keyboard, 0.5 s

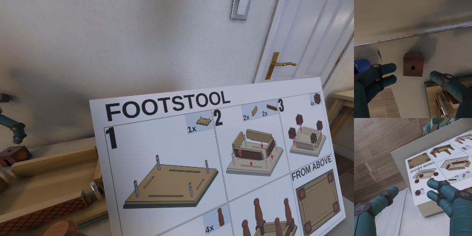R 303 -46 155, 0 100 0, -100 0 0, 51, tips 0 -35 145, 12 33 146, -12 33 146. L -519 232 279, 0 100 0, 99 0 14, 56, tips 0 38 136, 12 -36 137, -12 -36 137. Base. Head 0 28. Camera 1067, 0 47 88, 100 0 0

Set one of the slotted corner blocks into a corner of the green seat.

R> x1 L> f21 s4
